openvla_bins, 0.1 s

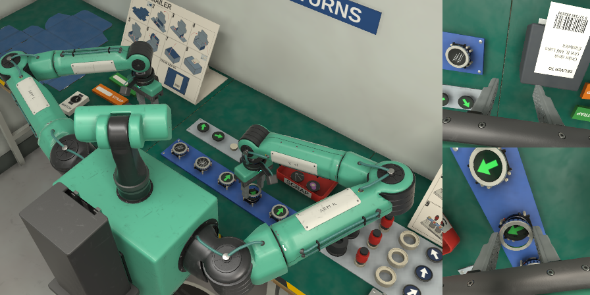R 94 123 1455, 2 67 74, -77 48 -41, 49. L -236 -129 1589, 1 67 75, -76 -48 44, 53. Base. Camera 1226, -2 -67 -74

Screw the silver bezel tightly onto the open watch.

128 131 131 128 128 128 91 128 128 128 128 128 128 122 128 128 128
